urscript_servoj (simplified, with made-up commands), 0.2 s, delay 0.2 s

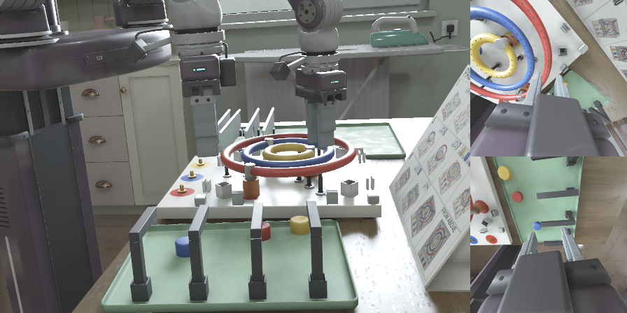R joints 7 38 7 113 1 21 -33, 429 -231 201, 0 0 -100, 43 -90 0, 50. L joints -18 49 30 63 -1 39 65, 515 40 141, -1 1 -100, 72 -69 -1, 28. Torso joints 780. Base. Camera 767 -855 383, -41 87 -28, 91 41 -7
right: servoj([0.1164, 0.6696, 0.1230, 1.9714, 0.0114, 0.3718, -0.5764])
right: rq_move(121)
left: servoj([-0.3195, 0.8521, 0.5200, 1.0923, -0.0094, 0.6868, 1.1359])
left: rq_move(179)
set_torso([0.780])
set_base([0.000, 0.000, 0.0000])

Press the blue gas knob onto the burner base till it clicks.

right: servoj([0.1158, 0.6624, 0.1250, 1.9801, 0.0110, 0.3663, -0.5753])
left: servoj([-0.3206, 0.8401, 0.5274, 1.1037, -0.0105, 0.6783, 1.1375])
set_base([-0.021, 0.000, 0.0952])
